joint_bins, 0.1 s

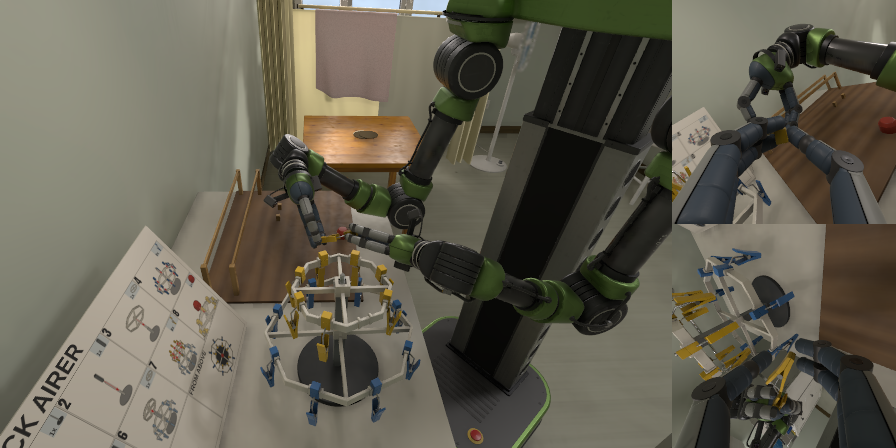R joints 34 9 115 91 -100 139, 479 -247 161, 15 72 -68, -48 -55 -68, 25, tips 0 -22 145, 12 20 147, -12 21 147. L joints -31 1 118 62 -88 6, 419 -192 181, 36 -93 -4, -77 -28 -57, 3, tips 0 10 145, 12 -7 146, -12 -12 146. Torso joints 529. Base. Camera 869 262 662, -53 -61 -58, -77 64 3

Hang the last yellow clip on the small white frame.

130 130 128 130 126 130 51 128 128 128 128 128 128 128 128 128 128 128 128 128 128 128 0 128 128 128 128 128 128 128 128 128 128 128 128 128
